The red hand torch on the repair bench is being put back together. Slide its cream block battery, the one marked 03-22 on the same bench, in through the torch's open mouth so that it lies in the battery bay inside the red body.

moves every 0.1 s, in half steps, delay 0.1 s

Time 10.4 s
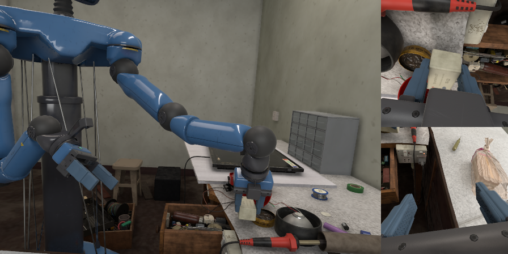C508 R452558384580549466485462409094e347574437 L546580406506592538401500516046e487521441

L520492496498518501500
L512494497497510499500
hold
L500498500502500499500
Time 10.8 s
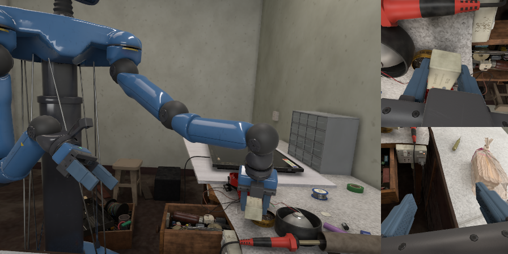C508 R452558384580549466485462409094e347574437 L549580405510593535404500527046e488519442

hold
hold
hold
L505496513500496500500
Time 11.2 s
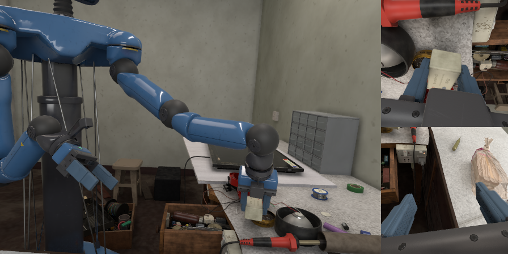C508 R452559384580549466485462409094e347574437 L549580405510593536404500527046e488518441

L514496527500492500500
L516498539502490499500
L513498546502490499500
L513498551502488499500
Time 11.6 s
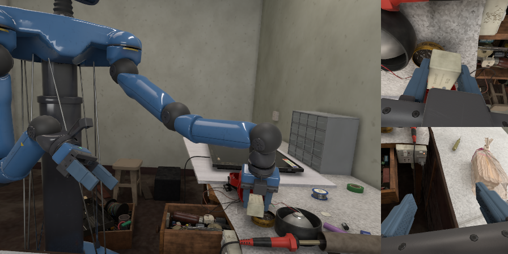C508 R452558384580549466485462409094e347574437 L552579411508593536402500521046e490521444

L512500549502488499500
L512500549502490499500
L512500549503492501500
L512500549503494501500
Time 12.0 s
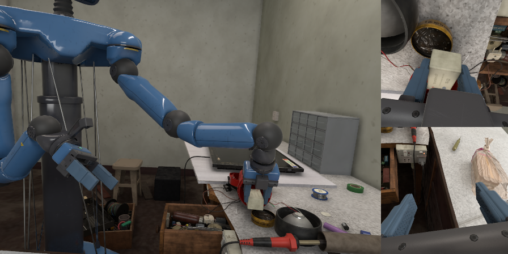C508 R452558384580549466485462409094e347574437 L555580422505593537401500513046e491528450

L511502547502496499500
L512504543
L509508535500500500500
L507512525
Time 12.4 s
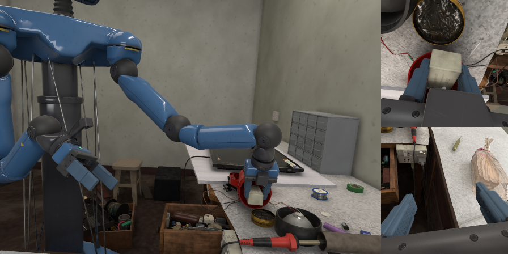C508 R452558384580549466485462409094e347574437 L558581431504592538401500511046e491532456

L503514518
L500512511
L500510504502500499500
L499506503
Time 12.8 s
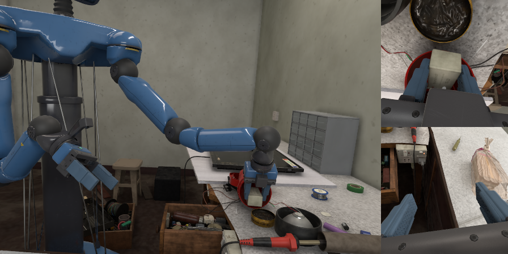C508 R452559384580549466485462409094e347574437 L559585435504593538401500511046e491535459

L500502500500500500510
L500500500500500500504
hold
hold
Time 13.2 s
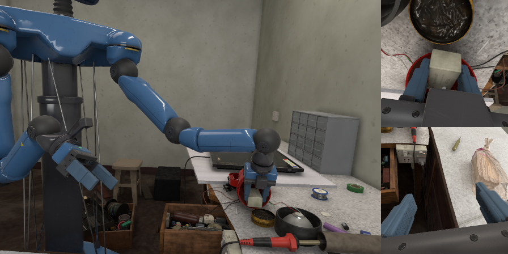C508 R452558384580549466485462409094e347574437 L559585435504592538401500511047e491535459

L498500501
hold
hold
hold
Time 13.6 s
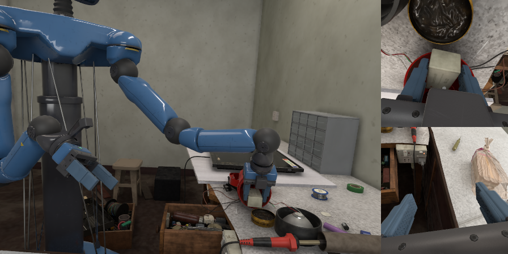C508 R452558384580549466485462409094e347574437 L559586435504592538401500511050e491535459

L499498487
L498498475502502499500
L497498467506504499500
L496498465508504499500
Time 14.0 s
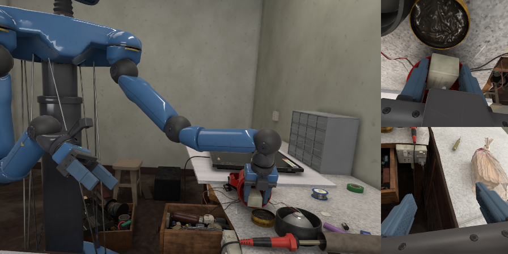C508 R452558385580549466485462409094e347574437 L559585432505592539401500512050e491533457

L497498468510506498500
L497500477513506499465
L497500488
L499498494
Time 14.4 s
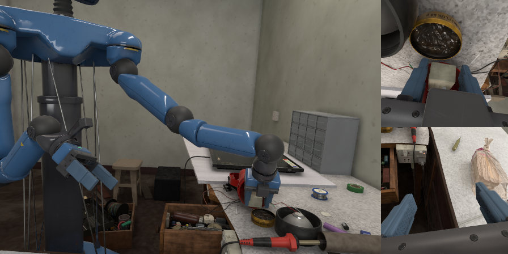C508 R452558384580549466485462409094e347574437 L558585426507588547401500515050e493524450

hold
hold
hold
hold
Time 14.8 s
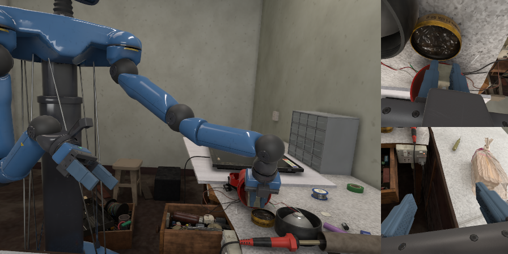C508 R452558385580549466485462409094e347574437 L558585425507588546401500515015e493522449

hold
hold
L499500507504502498500
L498500516508506499500
L499500518508506499500
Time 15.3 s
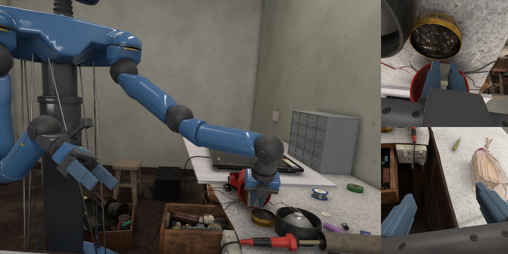C508 R452558384580549466485462409094e347574437 L558585426508587548401500517015e493523449

L501500517508504499500
L502502519510502498500
L501502523512502497500
L502502525512504497500
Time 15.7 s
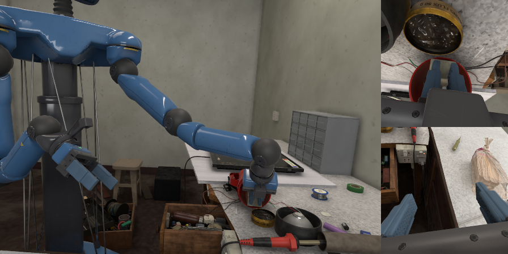C508 R452558384580549466485462409094e347574437 L558586430511584554402500519015e491526450

L504500529514506498500
L504500531516504497500
L502502530515504496500
L504504529515504496500
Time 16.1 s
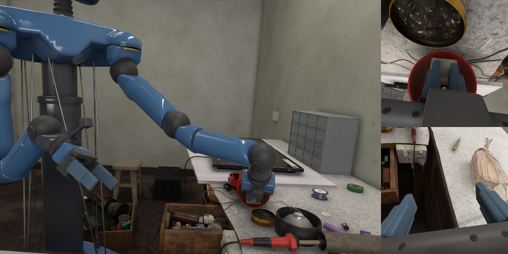C508 R452558384580549466485462409094e347574437 L559586436514577562403500523015e490529451

L504502529515504496500
L504502529515504496500
L502504530517504495500
L503504527515504496500
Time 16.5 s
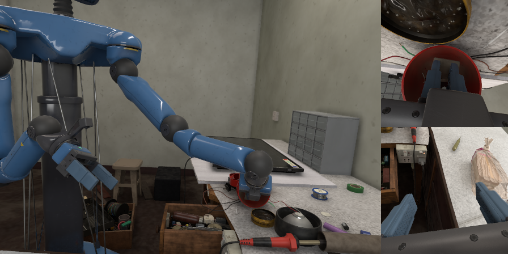C508 R452558384580549466485462409094e347574437 L560587442519569570403500526015e488532452

L503504523516504497500
L502502521514502496500
L503502516509502496500
L502502510506502498500
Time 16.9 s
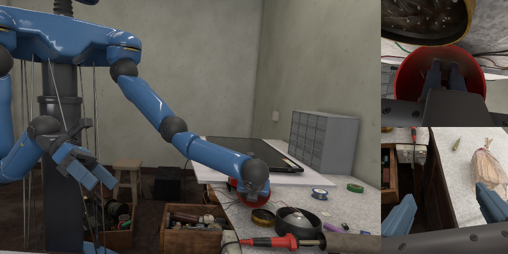C508 R452558384580549466485462409094e347574437 L560588447522560577404500528015e488533452

hold
hold
hold
hold
